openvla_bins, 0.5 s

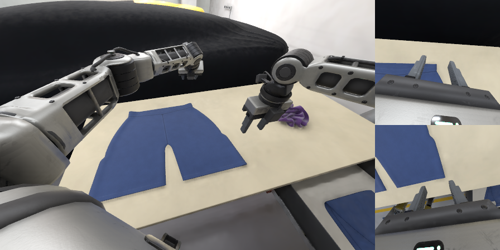R 220 8 445, -2 64 77, 97 -17 17, 54. L 9 -254 696, -5 4 100, 100 -5 5, 54. Base. Head 23 46. Camera 720, 0 -70 -72

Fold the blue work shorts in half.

128 145 145 128 128 128 125 128 145 145 128 128 128 125 128 128 128 128 128
